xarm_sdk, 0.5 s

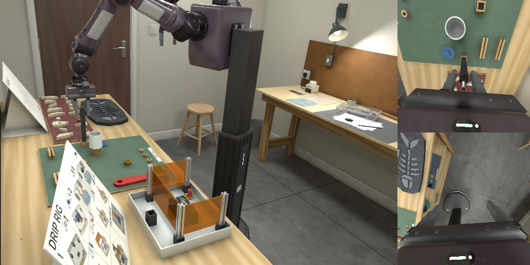R 504 -182 393, 0 0 -100, 0 -100 0, 110. L 359 538 164, 0 0 -100, 44 90 0, 34. Base. Camera -759 1318 655, 51 -77 -39, -81 -58 8
right.set_servo_cartesian([504.2, -182.0, 393.2, 179.9, 0.1, 0.0])
right.set_gripper_position(850)
left.set_servo_cartesian([359.3, 538.0, 164.0, -180.0, -0.2, 153.7])
left.set_gripper_position(263)
base.move(0.0, 0.0, 0.0)

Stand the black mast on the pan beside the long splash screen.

right.set_servo_cartesian([504.1, -182.5, 393.1, 180.0, 0.2, 0.0])
left.set_servo_cartesian([359.2, 537.0, 149.2, -180.1, 0.2, 153.7])
left.set_gripper_position(1)
base.move(0.0, -0.1, 0.0)
